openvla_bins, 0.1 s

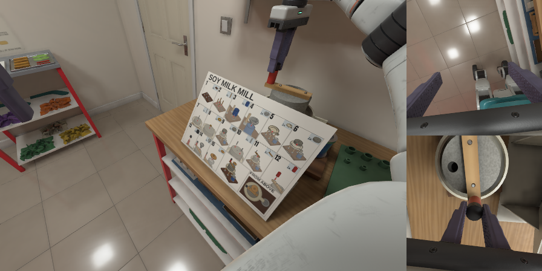R 247 -234 552, 0 73 68, -81 41 -43, 30. L -300 -10 187, 0 73 68, 87 -34 37, 128. Base. Head -30 43. Camera 493, 0 -73 -68

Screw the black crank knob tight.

128 128 128 128 128 128 87 128 128 128 128 128 128 255 128 128 128 128 128
